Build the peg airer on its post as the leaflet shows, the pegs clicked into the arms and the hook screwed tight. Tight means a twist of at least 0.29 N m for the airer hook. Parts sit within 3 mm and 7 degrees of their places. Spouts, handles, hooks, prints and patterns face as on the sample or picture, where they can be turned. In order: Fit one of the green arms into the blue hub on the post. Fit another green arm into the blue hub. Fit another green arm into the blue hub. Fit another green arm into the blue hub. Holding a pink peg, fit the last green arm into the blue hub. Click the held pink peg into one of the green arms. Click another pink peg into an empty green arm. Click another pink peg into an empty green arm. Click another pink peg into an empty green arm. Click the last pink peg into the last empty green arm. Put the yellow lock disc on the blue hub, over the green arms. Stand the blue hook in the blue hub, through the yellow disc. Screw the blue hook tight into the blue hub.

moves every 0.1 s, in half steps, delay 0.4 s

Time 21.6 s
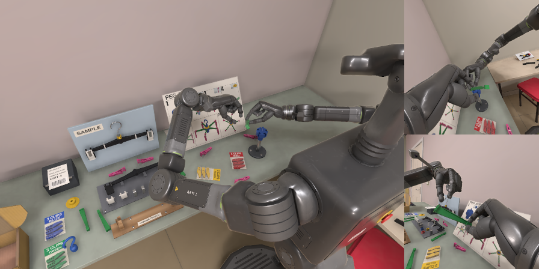C543 R554663449421559481441436549000t516537624i516556625m506545563r490543556l478542551e682642431 L539647433558581493430546445009t515471624i515436625m506456574r490460566l478461560e481653357

L506502497500514496500
R500496496500500500500 L502500497501506498500
hold
R499498497
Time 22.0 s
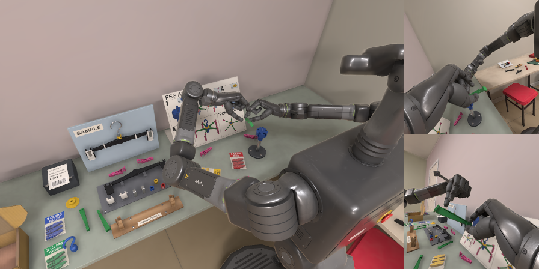C543 R553661450419550469442430541000t516537624i516556625m506545563r490543556l478542551e678642433 L545646435561576479423551462009t515471624i515436625m506456574r490460566l478461560e489651369

hold
hold
hold
hold
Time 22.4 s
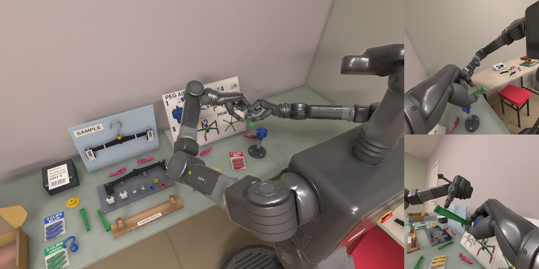C543 R553661450419549469442429541000t516537624i516556625m506545563r490543556l478542551e678642433 L547647435561574473421553469009t515471624i515436625m506456574r490460566l478461560e492650371

hold
R499498495 L497496494
hold
hold
R498496496
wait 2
L504506498494506494500
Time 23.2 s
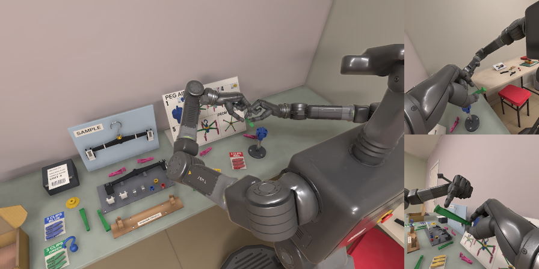C543 R553661450419549469442429541000t516537624i516556625m506545563r490543556l478542551e678642433 L546647434561574473421553469009t515471624i515436625m506456574r490460566l478461560e491650371

L510516499487512490500
L515522495488512493500
L517520491493508496500
L516516488
L514514487
